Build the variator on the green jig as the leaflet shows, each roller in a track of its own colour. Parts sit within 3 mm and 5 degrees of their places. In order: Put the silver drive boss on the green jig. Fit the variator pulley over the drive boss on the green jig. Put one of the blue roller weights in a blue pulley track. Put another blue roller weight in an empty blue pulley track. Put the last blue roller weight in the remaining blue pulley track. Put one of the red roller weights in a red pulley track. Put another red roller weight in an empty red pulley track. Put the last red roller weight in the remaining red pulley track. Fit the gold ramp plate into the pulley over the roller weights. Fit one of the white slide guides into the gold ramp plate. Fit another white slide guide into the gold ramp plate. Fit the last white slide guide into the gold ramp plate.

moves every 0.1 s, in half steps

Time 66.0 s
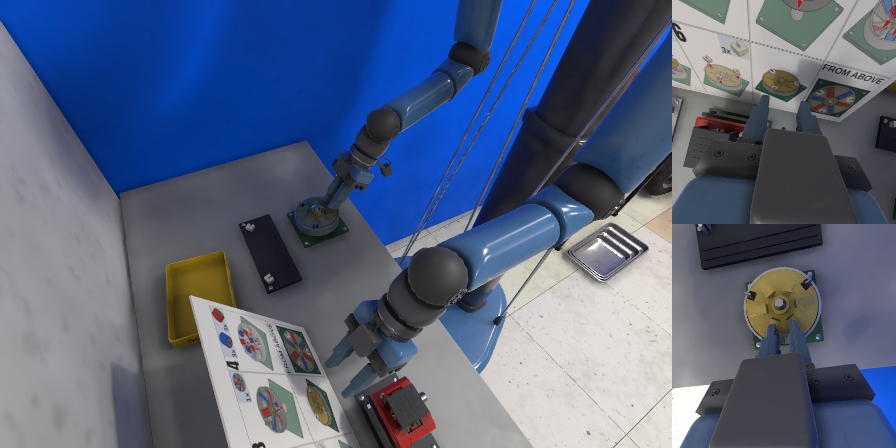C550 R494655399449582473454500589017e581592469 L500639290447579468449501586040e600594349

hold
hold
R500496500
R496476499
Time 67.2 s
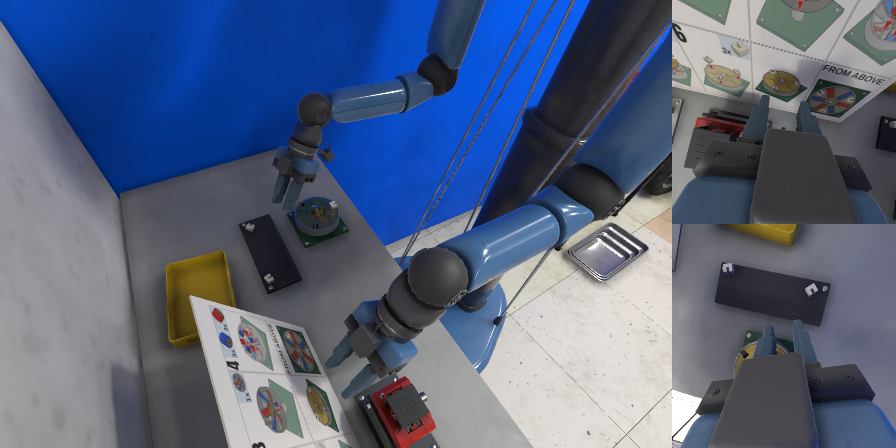C550 R463648390466584457421500562026e555594449 L500639289447579468449501586040e600594349

R406504475499456501500
R420520478497460503500
R438538482497466503500
R465544490497478503500
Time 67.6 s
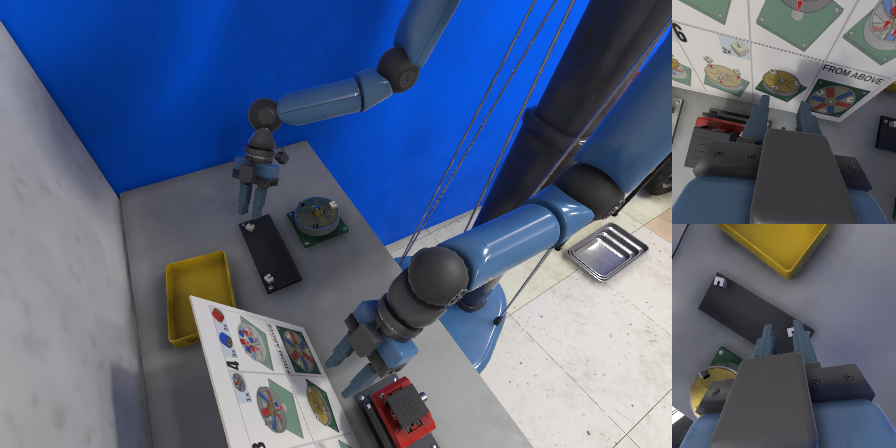C550 R445652385480582447407500536026e531587442 L500639290447579468449501586040e600594349

R490540498499490501500
R503524503
hold
hold
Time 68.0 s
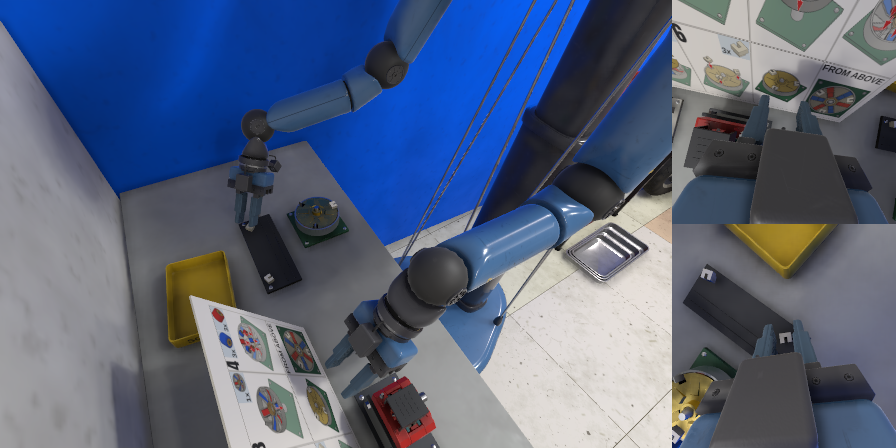C550 R443658385482582445405500532026e526585441 L500639290447579468449501586040e600594349

R501500499
R501504499
R500512500
R503520500
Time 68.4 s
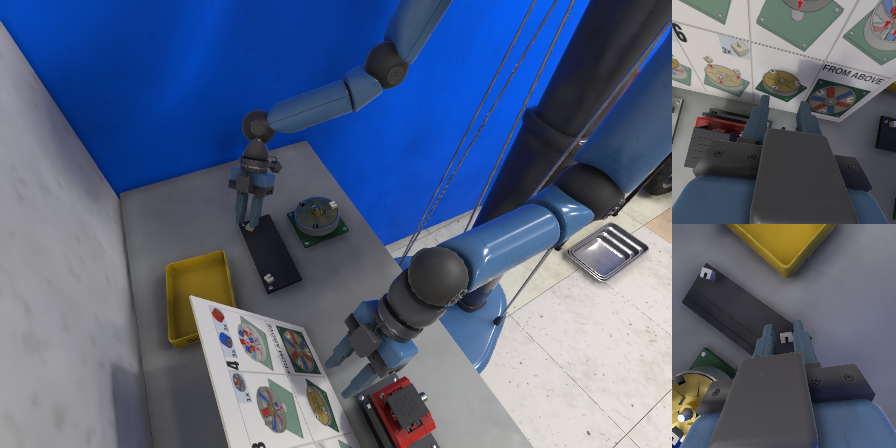C550 R443659385482582446405500532026e526585441 L500639290447579468449501586040e600594349

R503520500
R501514501500498500482
R500506500
R500502500
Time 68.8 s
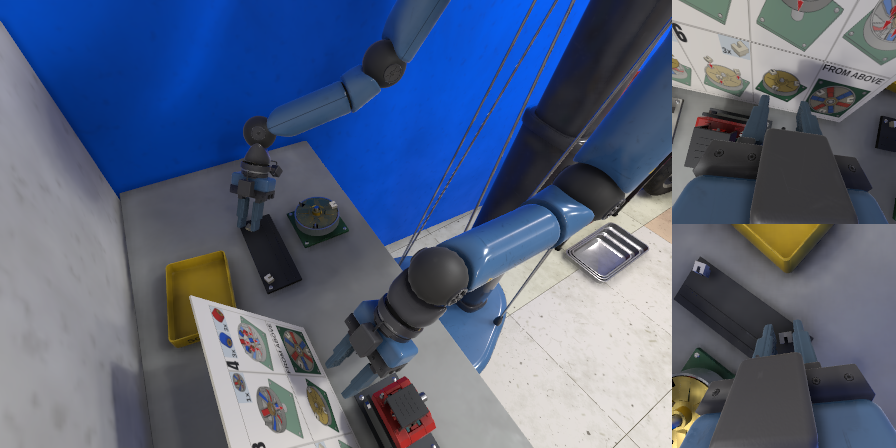C550 R444662385482582445405500531026e524584440 L500639290447579468449501586040e600594349

hold
hold
hold
R500496500
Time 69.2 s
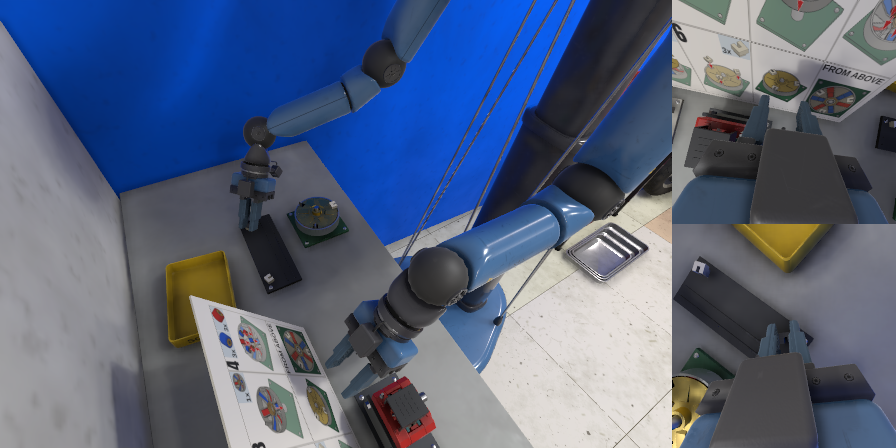C550 R443662385482582445405500531017e524584440 L500639290447579468449501586040e600594349

R500472500503492500500
R506448500506478500500
R520432503511452500500
R538430510514428500500
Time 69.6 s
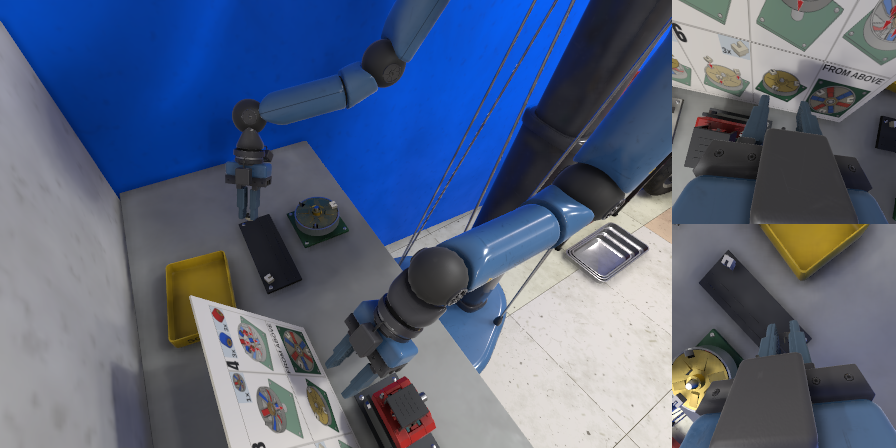C550 R446650385496585448400498505017e524584440 L500639290447579468449501586040e600594349

R561448522511418497500
R580474534507414496500
R591490539500412494500
R591498542494414491500
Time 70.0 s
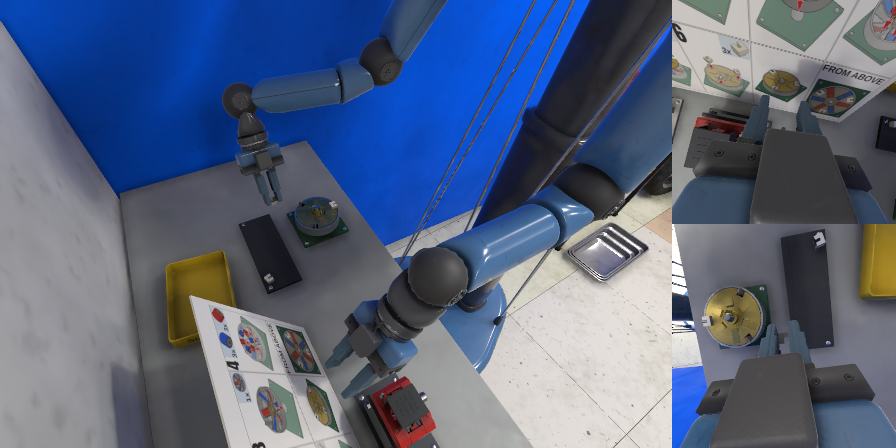C550 R464645393528587459417501444017e523583440 L500639290447579468449501586040e600594349

R589504542490422490500
R580510539487434490500
R555522528490460493500
R528528515497484497500
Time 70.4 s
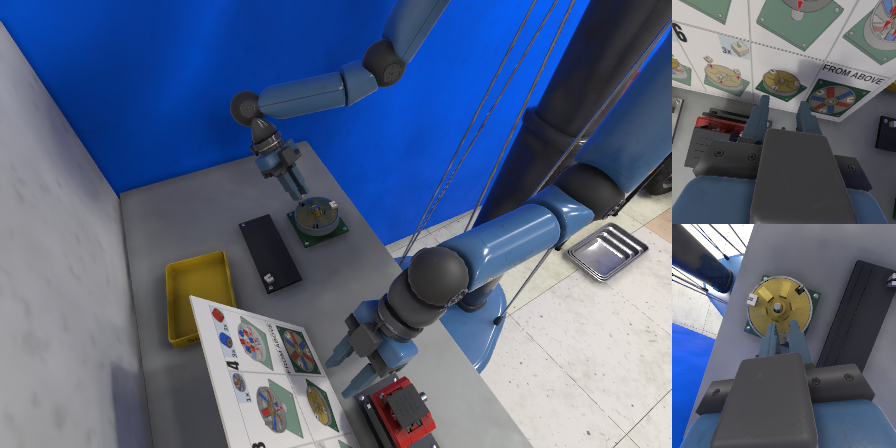C550 R478648400548582468445499417017e525584441 L500639290447579468449501586040e600594349

R514520506
R504506501
hold
hold
R499506499500498500500
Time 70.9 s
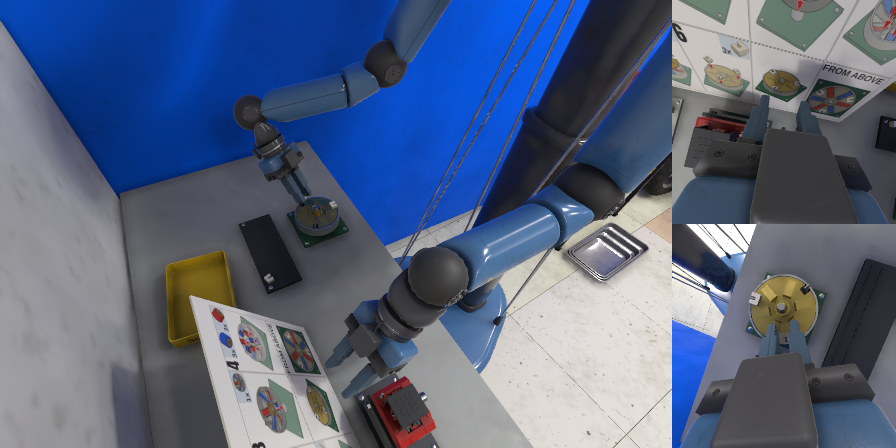C550 R479650400548582469445500416017e525585441 L500639290447579468449501586040e600594349

R497512500499494499500
R499516501
R499516501
R499514501
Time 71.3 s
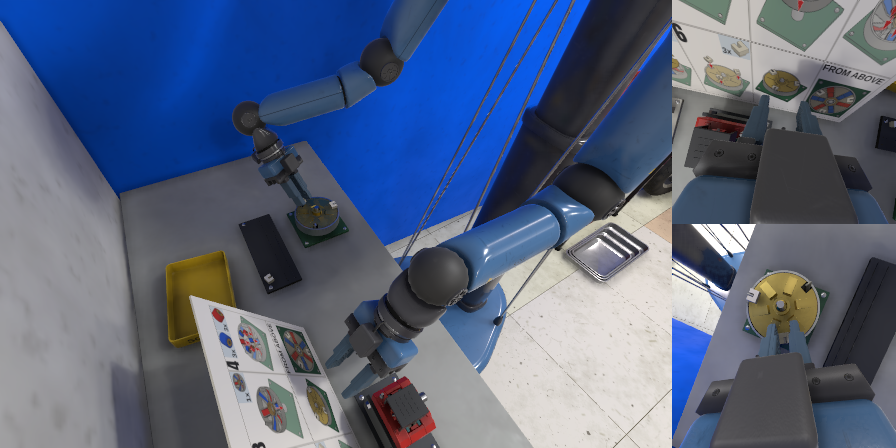C550 R478653400550581469448500415017e523583440 L500639290447579468449501586040e600594349

R499512501501500501500
R500508500
hold
hold
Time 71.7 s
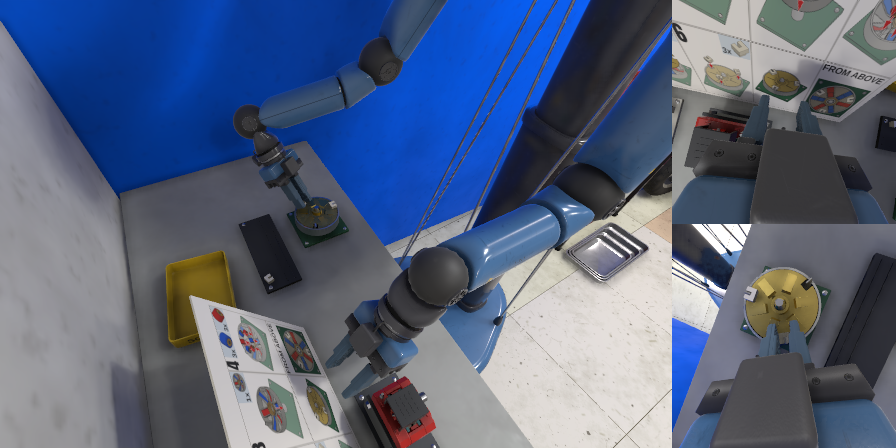C550 R478655400549582470448500415017e522583440 L500639290447579468449501586040e600594349

R499500501500500500510
R499498501500500500509
hold
R500500500
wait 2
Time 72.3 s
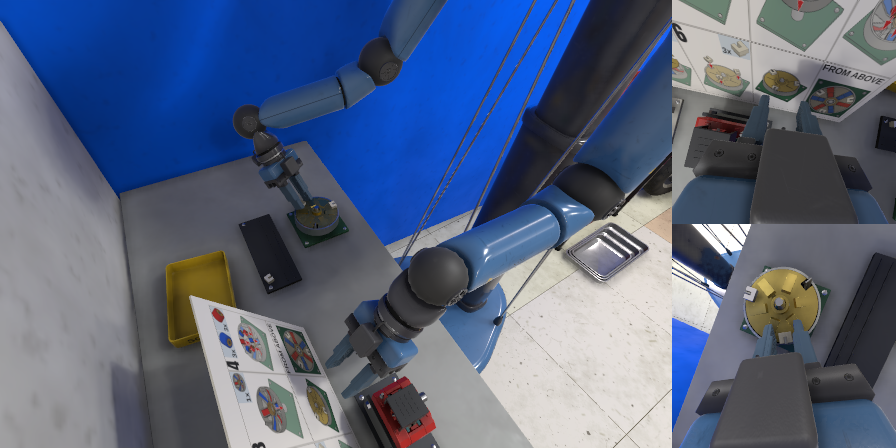C550 R478655400549582470448500415026e522583440 L500639290447579468449501586040e600594349

R500496500
R500476497
R499458490501504501500
R491462465507524504500
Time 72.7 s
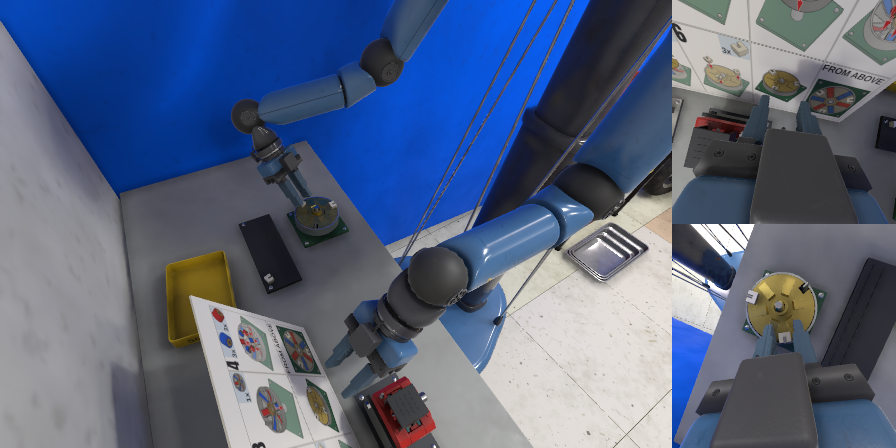C550 R478650399548582470447500415026e524584440 L500639290447579468449501586040e600594349

R483478436515544507500
R478490423518558510500
R477498425517566512500
R476502426513572510500
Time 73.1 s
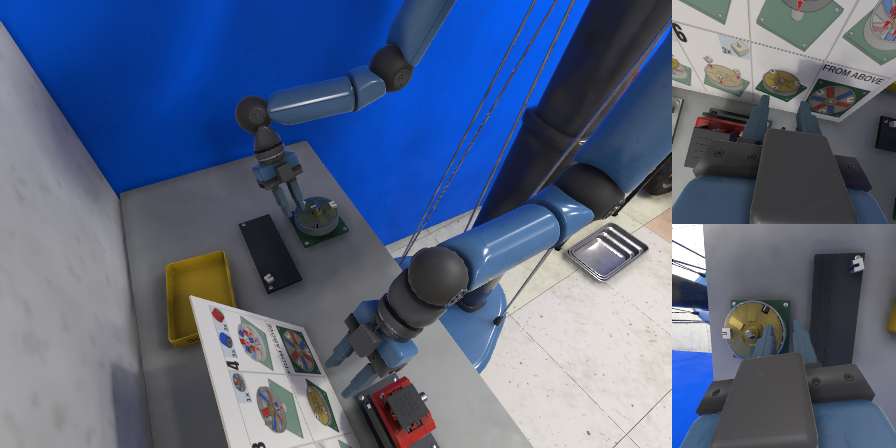C550 R473647384528589465417504444026e529586437 L500639290447579468449501586040e600594349

R474502428508572509500
R474502428504572510500
R473500429501574510500
R473500432496574507500
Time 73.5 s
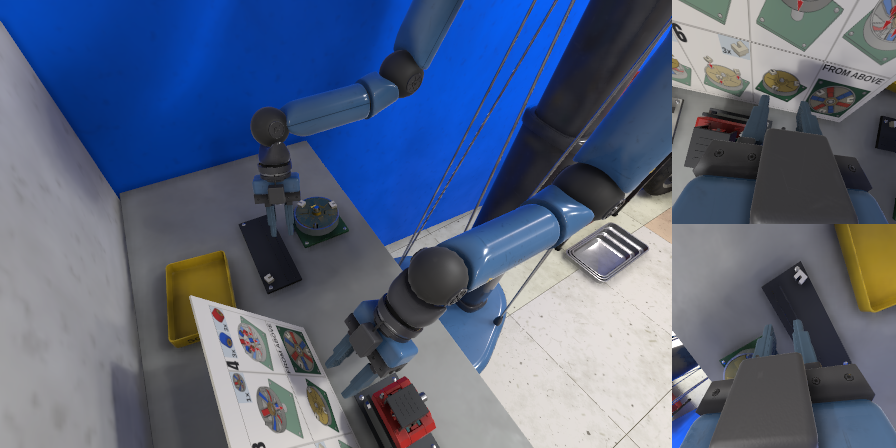C550 R467648368501592460400499496026e534587434 L500639290447579468449501586040e600594349

R474500433491572508500
R475502435487572507500
R475506437484572507500
R478522449480566508500
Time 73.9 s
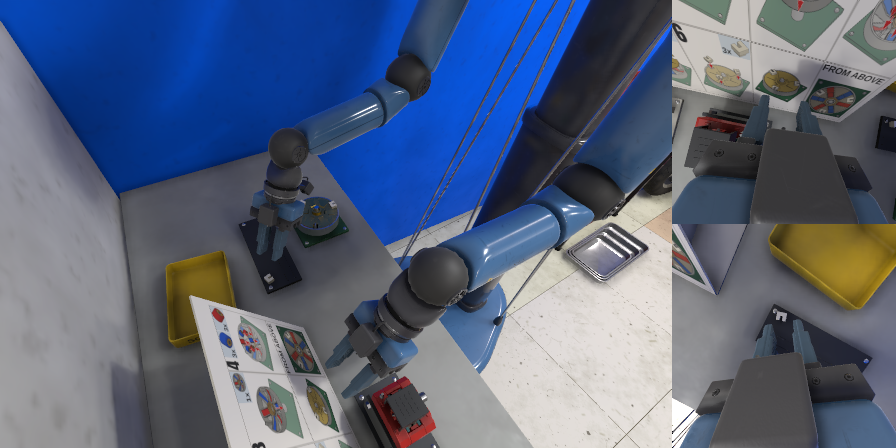C550 R462648353474588459413497548026e537587429 L500639290447579468449501586040e600594349

R485538462480558508500
R492544480486538505500
R496536493493516501500
R499522501497506500500
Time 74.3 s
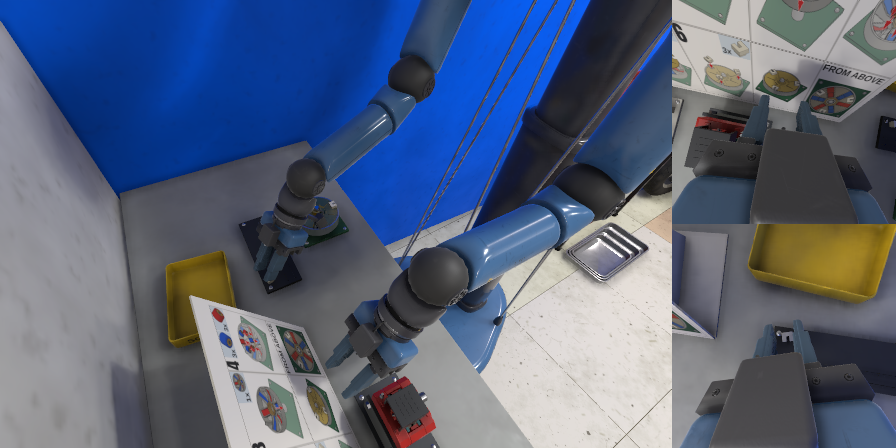C550 R459657348459582460430500572026e537586426 L500639290447579468449501586040e600594349

hold
hold
hold
R500512500
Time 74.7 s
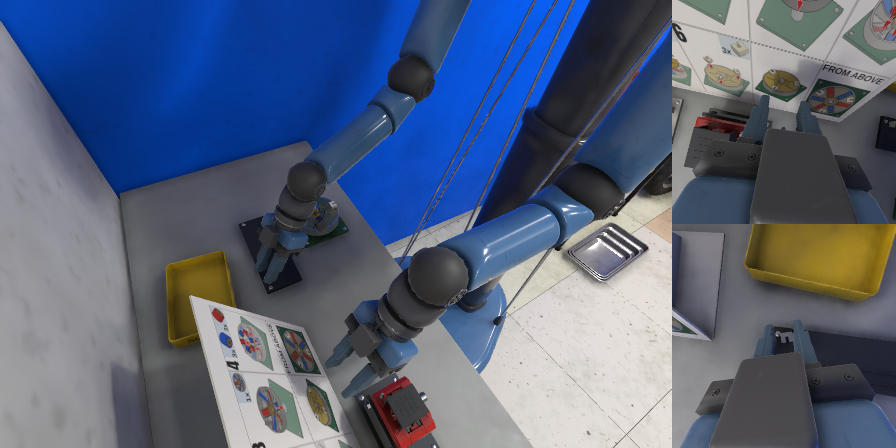C550 R459658348458582460431500573026e538586426 L500639290447579468449501586040e600594349

R500522500
R499520501
R499514501500500500482
R499506499
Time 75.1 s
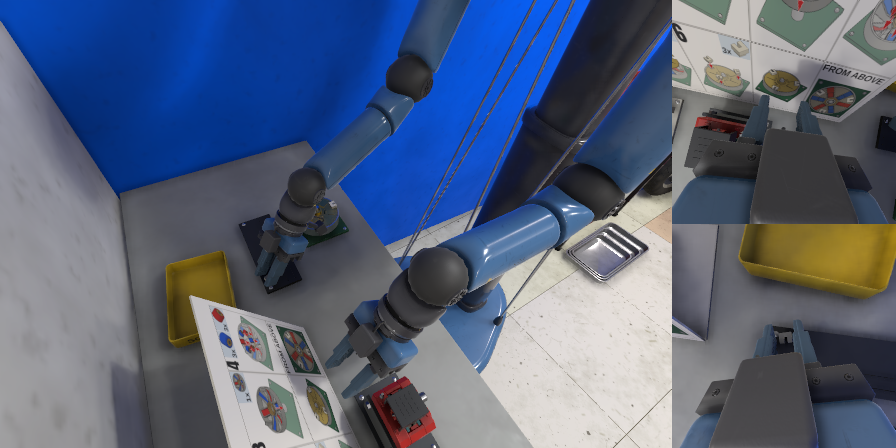C550 R459662348459582460431500572026e536585424 L500639290447579468449501586040e600594349

R500502500
hold
hold
hold
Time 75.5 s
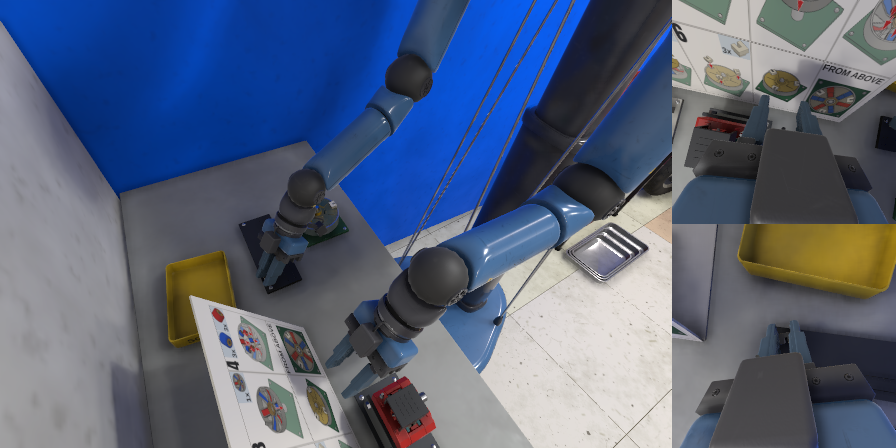C550 R459662348459582460431500572018e536585424 L500639290447579468449501586040e600594349

R500496500500502500500
R500476500500508494500
R499456501500520489500
R497448506503542477500
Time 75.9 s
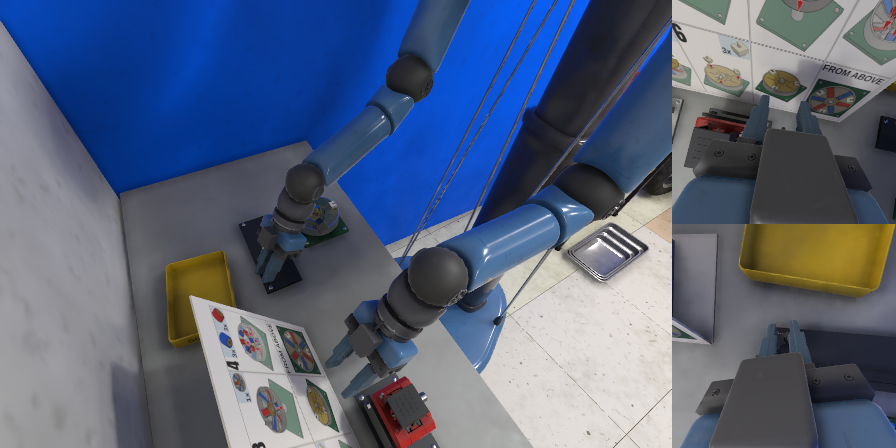C550 R459657348459584463437503577017e537585424 L500639290447579468449501586040e600594349

R497450511503562469500
R503456523505572468500
R514468534507576470500
R523478544509578475500
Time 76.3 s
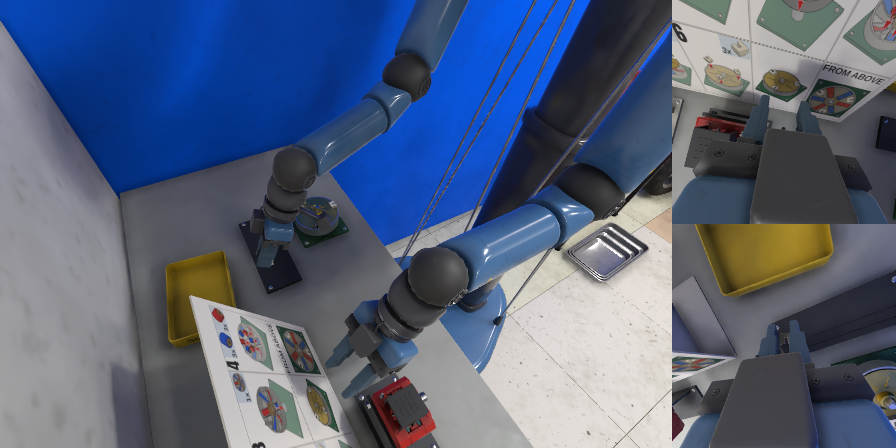C550 R460648353466593486485510598017e534582419 L500639289447579468449501586040e600594349

R528486548510578479500
R532494553513578485500
R533496554514580489500
R535498550517580495500
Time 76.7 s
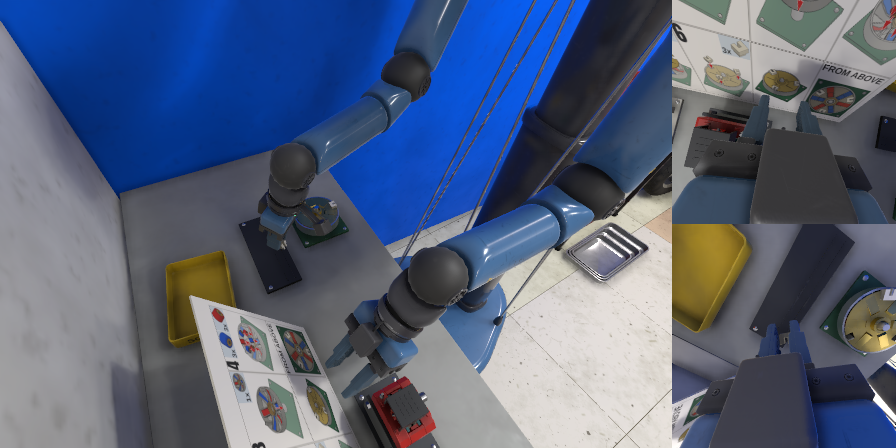C550 R467646364477597511544500590017e533581417 L500639290447579468449501586040e600594349

R536498549518578499500
R538498547520578503500
R540498547523578506500
R539498546525576512500
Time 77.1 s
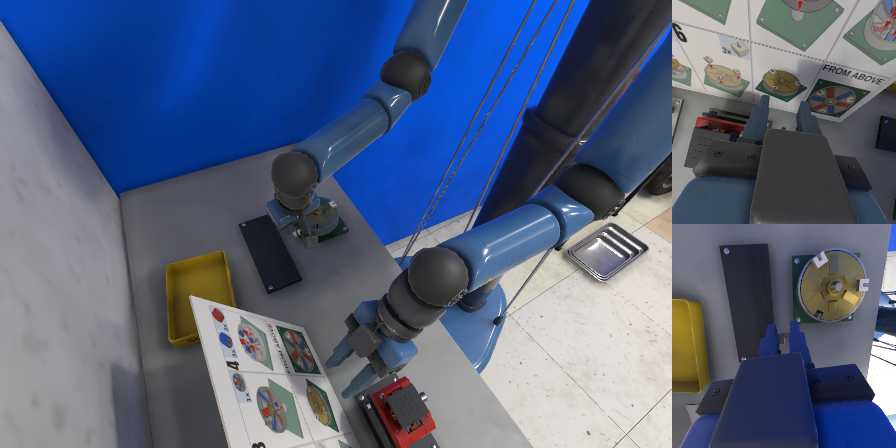C550 R475646374490593536586491549017e532579414 L500639290447579468449501586040e600594349

R540500544527574516500
R542504543527568519500
R540508542525556517500
R528518532515534510500
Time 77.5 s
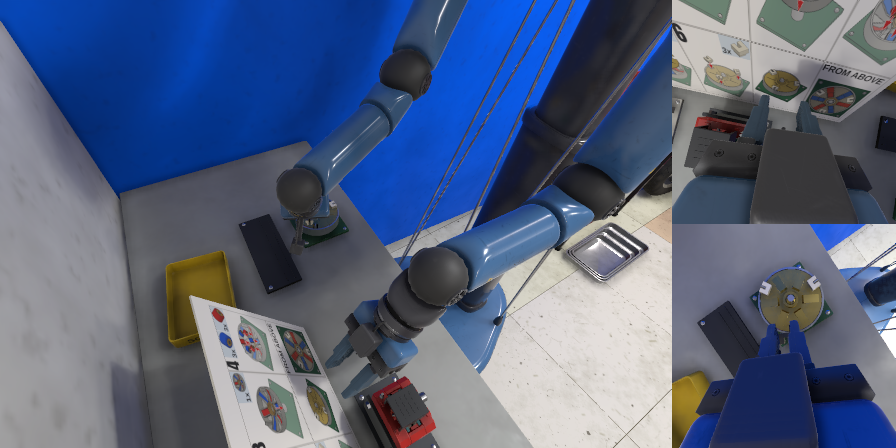C550 R483646383500584554600497505017e531577412 L500639290447579468449501586040e600594349

R514524517
R506516509
hold
hold
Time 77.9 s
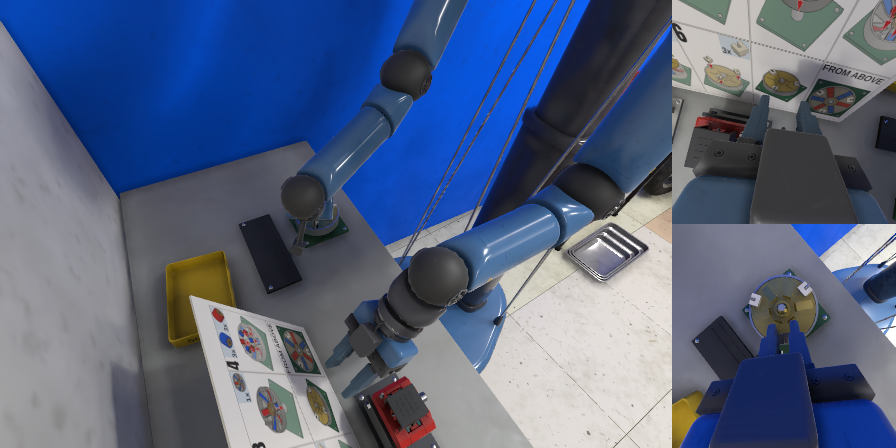C550 R486650387504582557600499495017e532578412 L500639290447579468449501586040e600594349

hold
R501506499501498501500
R501512499501494501500
R500516497
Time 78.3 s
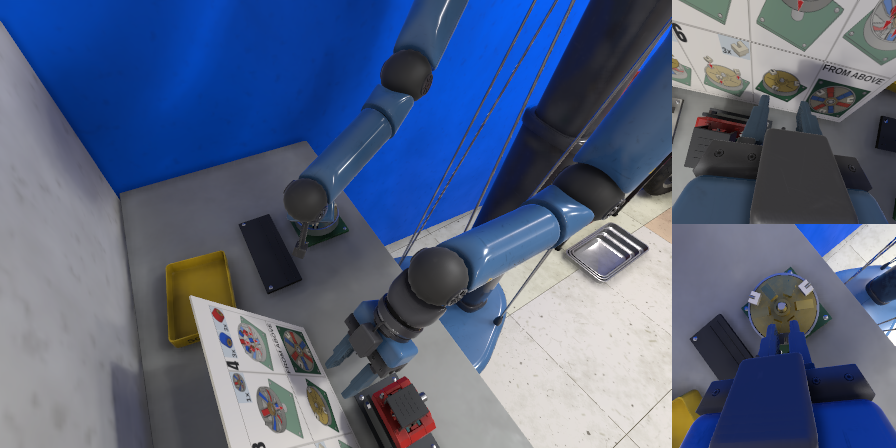C550 R486652386502582558600500497017e532577412 L500639290447579468449501586040e600594349

R501516499
R501514499
R500512500
R499506499
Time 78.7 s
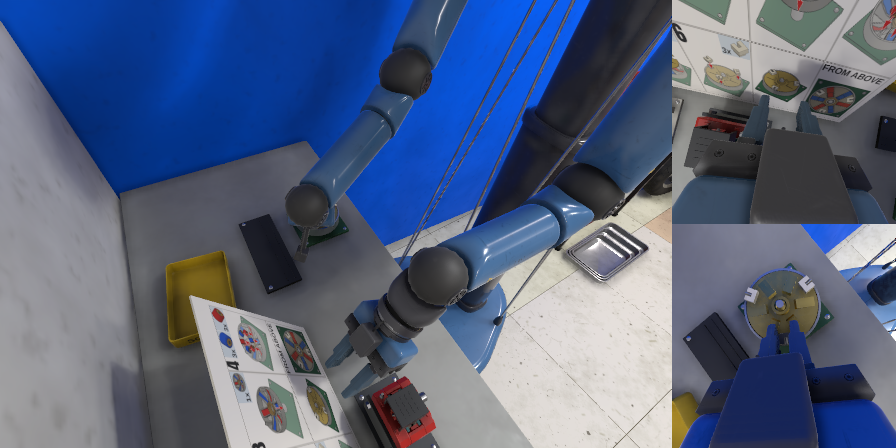C550 R486655386502582558600500497017e531576410 L500639290447579468449501586040e600594349

hold
hold
hold
hold
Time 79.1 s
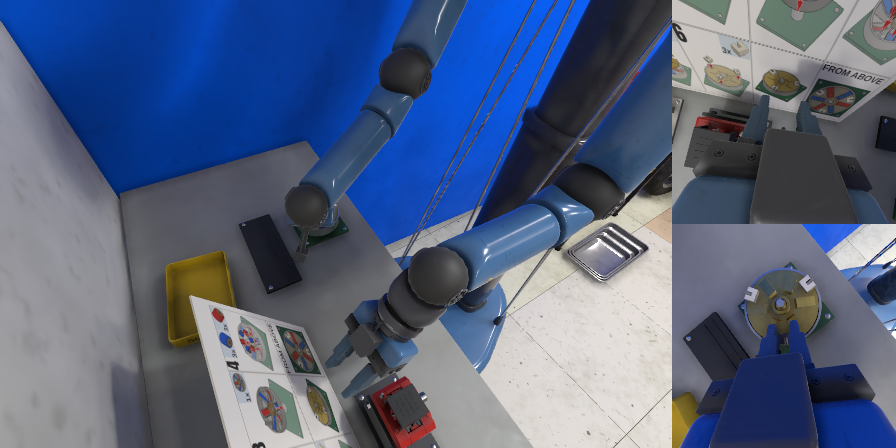C550 R486655386502582558600500497017e531576410 L500639290447579468449501586040e600594349

hold
hold
R500500500500500500510
R500500500500500500509
hold
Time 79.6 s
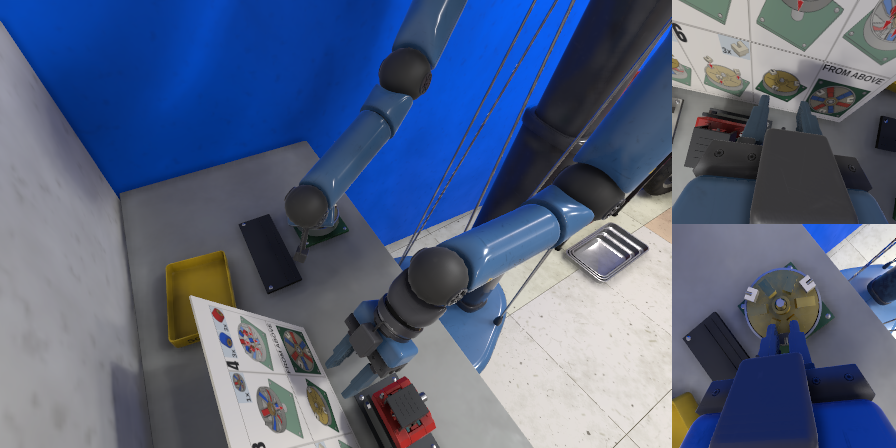C550 R486655386502582558600500497024e531576410 L500639290447579468449501586040e600594349

hold
R500492500
R500470500
R501450501496492499500
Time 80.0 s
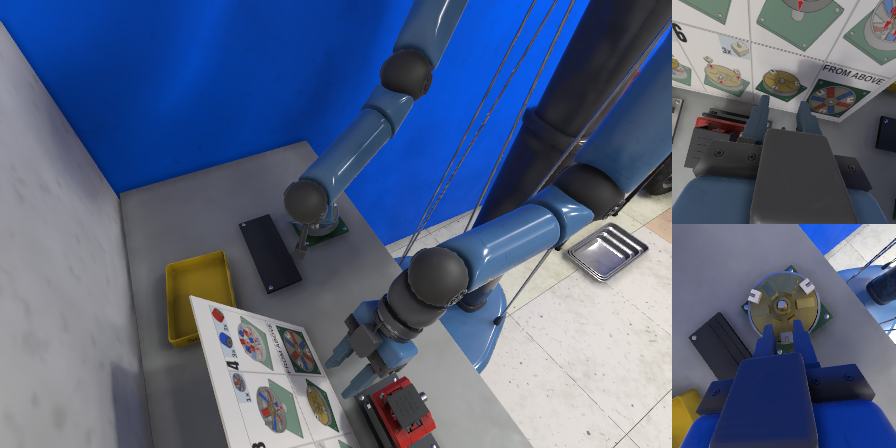C550 R485650386501582557600500498026e531577411 L500639289447579468449501586040e600594349

R500448503489470494500
R499452504485448493534
R500454508482432493500
R505456511483422494500
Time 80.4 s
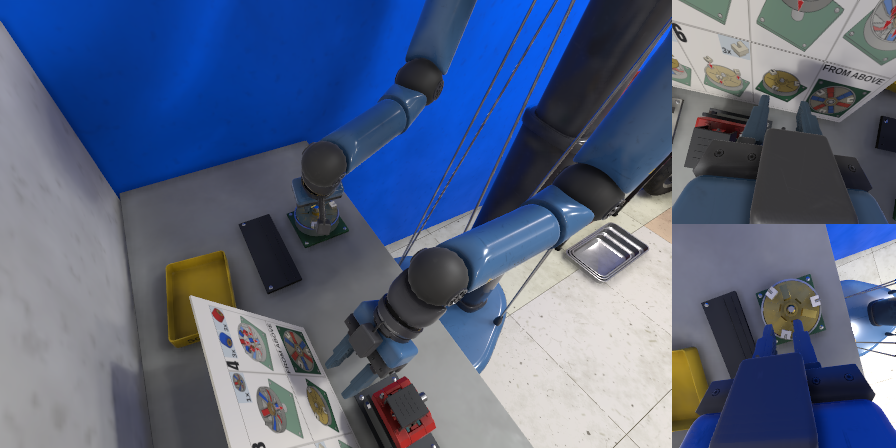C550 R485640387484589543592497539033e541586423 L500639290447579468449501586040e600594349

R513460516487416498500
R520466517489414503500
R525472520493414507500
R528478523498414513500
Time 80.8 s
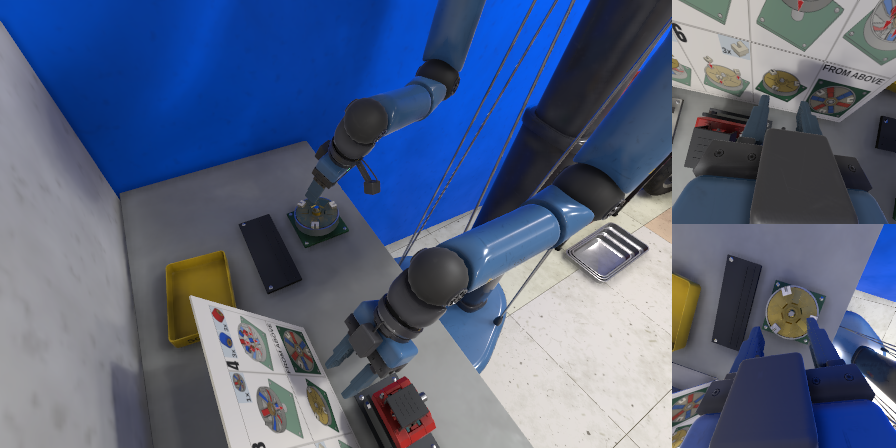C550 R490633391461590519551504586060e556593441 L500639290447579468449501586040e600594349

R532482524503414517500
R538486525507416521500
R539488526507426524500
R539488526508436526500
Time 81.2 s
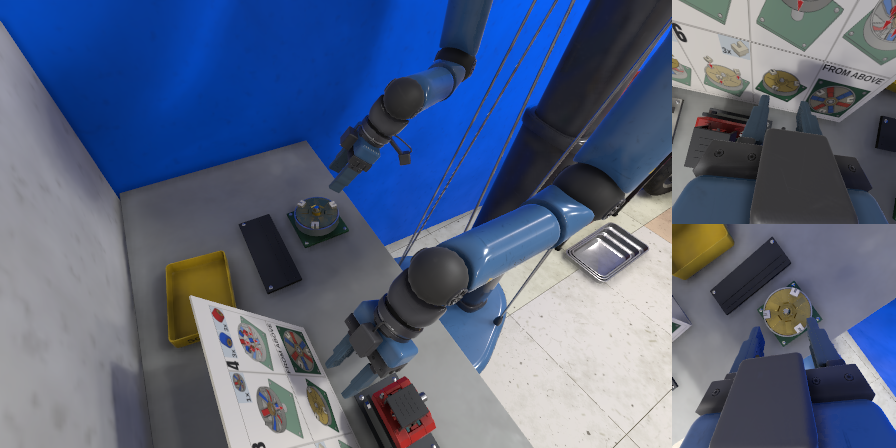C550 R498629396443582494493503600060e572594464 L500639290447579468449501586040e600594349

R529490519507458518500
R513496507504482507500
hold
hold
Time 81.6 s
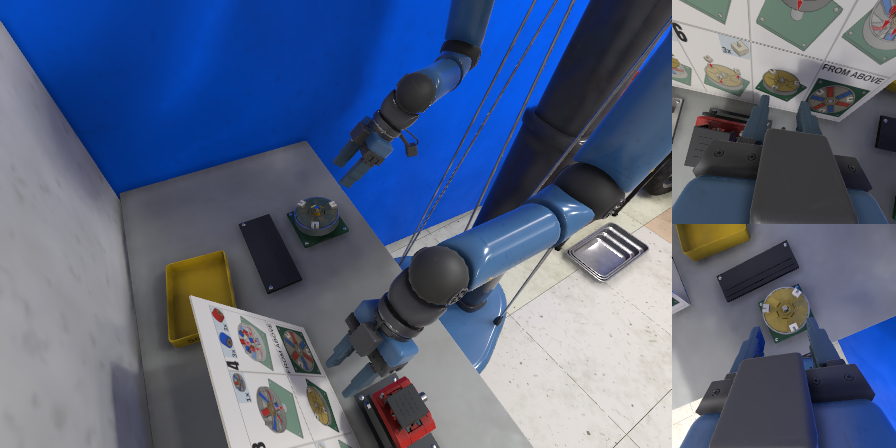C550 R501629398440579488480500598060e577592473 L500639290447579468449501586040e600594349

hold
hold
hold
hold
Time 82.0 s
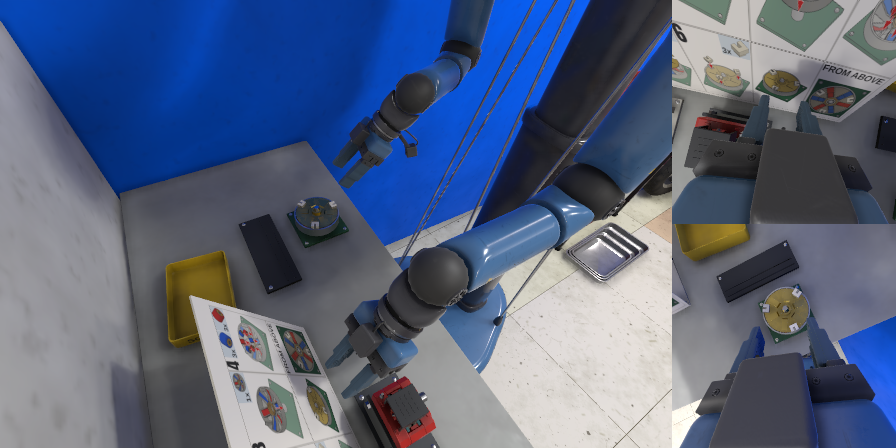C550 R500629398440579488480500598060e577592473 L500639290447579468449501586040e600594349

hold
hold
hold
R500498500
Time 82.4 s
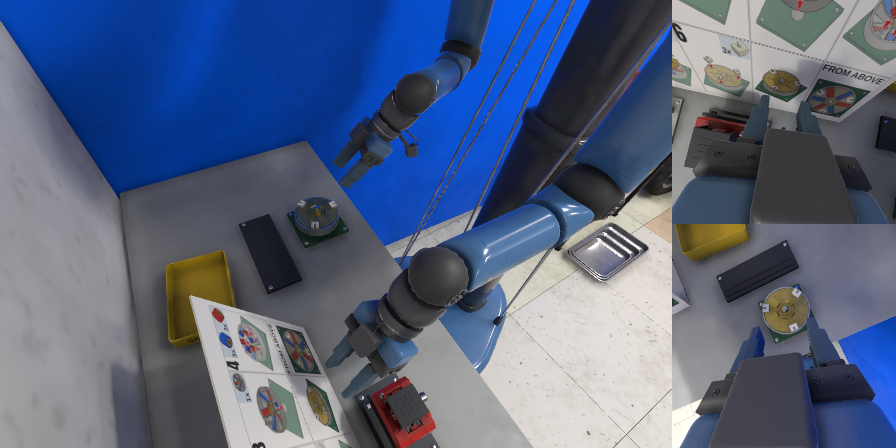C550 R500629398440579488480500598060e577592473 L500639290447579468449501586040e600594349

hold
hold
hold
hold
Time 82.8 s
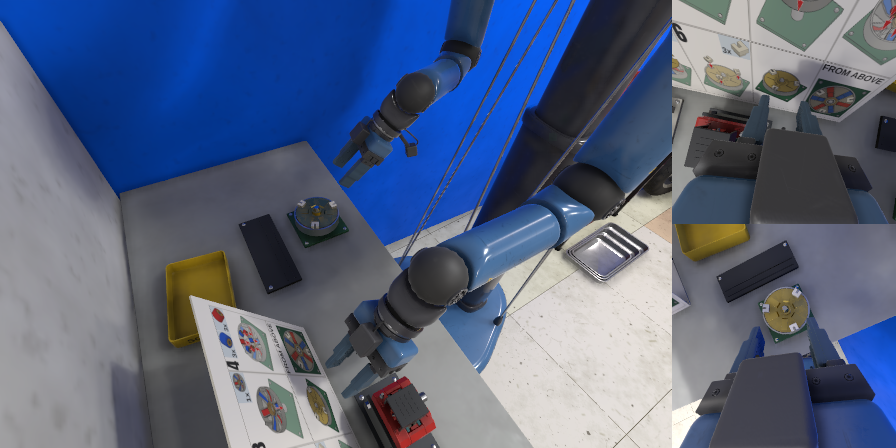C550 R500628398440579488480500598060e577592473 L500639290447579468449501586040e600594349

hold
hold
hold
hold
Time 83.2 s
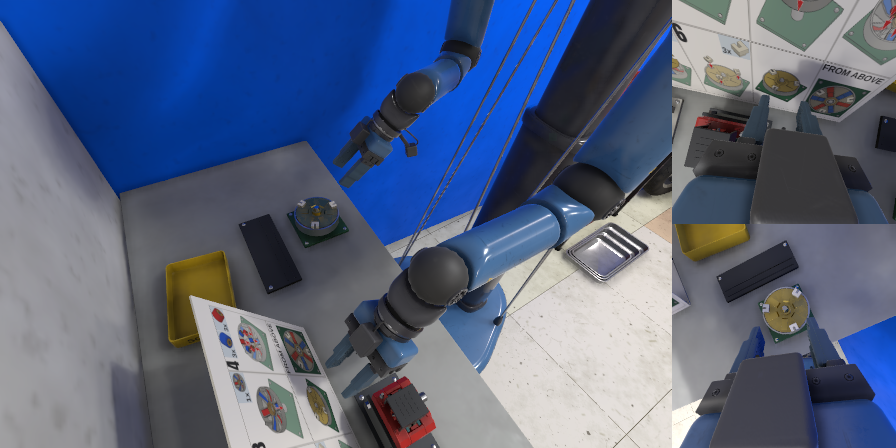C550 R500628398440579488480500598060e577592473 L500639290447579468449501586040e600594349

done
